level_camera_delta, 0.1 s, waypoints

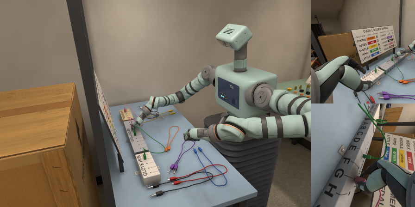R -175 650 1136, -70 69 19, -26 1 -97, 2, tips 10 29 103, 13 50 105, 6 37 52. L 120 478 713, -20 77 60, 98 21 5, 14, tips 13 -20 104, 13 -58 105, 5 -36 62. Base. Camera 1535, -2 40 92, 100 5 0

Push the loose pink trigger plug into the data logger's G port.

R498509502500500498498t507532484i507467480m500500500 L498500501500500500501t500500500i500500500m500500501 B500500500
